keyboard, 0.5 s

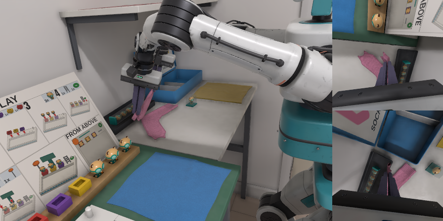R -87 358 1085, -29 96 5, 94 29 -18, 4. L -135 360 849, -25 94 22, -94 -29 17, 4. Base. Camera 459, -3 40 92, 100 8 0

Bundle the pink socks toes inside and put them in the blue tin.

R> d38 f42 s6 k4 l9 z2 L> d37 f43 s7 k4 l9 z2
